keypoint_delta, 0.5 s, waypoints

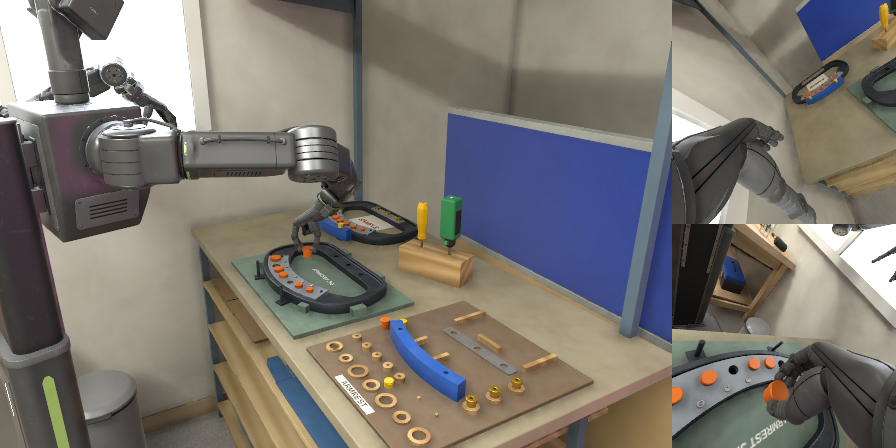R -84 494 1229, 0 100 2, -91 -1 41, 22, tips 12 20 104, 20 55 105, 5 55 105, -9 35 48, -19 35 44. L -523 241 1529, 1 100 0, -74 0 -67, 81, tips 13 10 103, 18 -89 104, 3 -90 105, -11 -90 102, -24 -88 86. Base. Camera 609, -1 33 94, 100 2 0

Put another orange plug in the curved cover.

R419522536487497553509497519t500511497i500497499m500495498r501499500l501500499 L501500500498499499498500499 B500500500
